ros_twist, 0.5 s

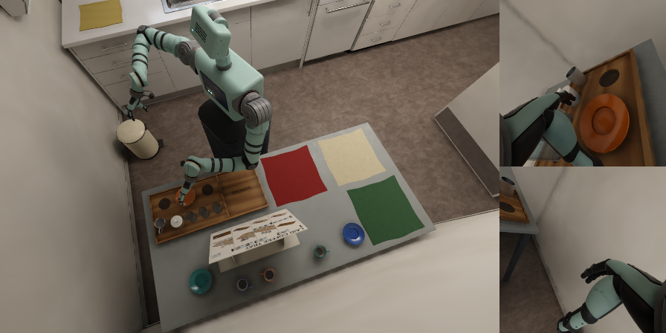R 399 -295 1060, 0 1 -100, 100 0 0, 72, tips 13 -3 105, 18 81 105, 3 82 106. L 459 176 903, 4 1 -100, -92 -38 -4, 81, tips 13 30 89, 18 -109 90, 3 -110 91. Base. Camera 431 667 2066, -25 -31 -92, -75 66 -2

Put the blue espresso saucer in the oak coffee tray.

right_twist: {linear: {x: -0.001, y: 0.001, z: 0.000}, angular: {x: 0.00, y: 0.00, z: 0.00}}
right_gripper: {position: 0.072}
right_thumb: {thumb_x: 0.000, thumb_y: 0.000, thumb_z: 0.000}
right_index: {index_x: 0.000, index_y: 0.000, index_z: 0.000}
right_middle: {middle_x: 0.000, middle_y: 0.000, middle_z: 0.000}
left_twist: {linear: {x: -0.204, y: 0.089, z: -0.002}, angular: {x: 0.00, y: 0.00, z: 0.00}}
left_gripper: {position: 0.081}
left_thumb: {thumb_x: 0.000, thumb_y: 0.000, thumb_z: 0.000}
left_index: {index_x: 0.000, index_y: 0.000, index_z: 0.000}
left_middle: {middle_x: 0.000, middle_y: 0.000, middle_z: 0.000}
cmd_vel: {linear: {x: 0.000, y: 0.000}, angular: {z: 0.000}}
